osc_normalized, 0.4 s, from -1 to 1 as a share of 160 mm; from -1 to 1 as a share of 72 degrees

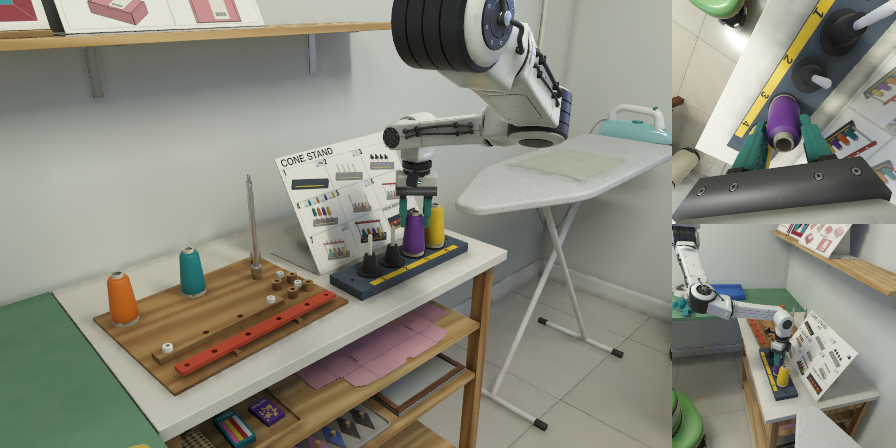R 520 -523 913, 0 0 -100, 93 37 0, 45. Base. Camera 176 641 1396, 40 -84 -38, -91 -42 -2

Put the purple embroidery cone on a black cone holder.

[0.002, -0.004, 0.000, 0.000, 0.000, 0.000, -0.26, 0.000, 0.000, 0.000]
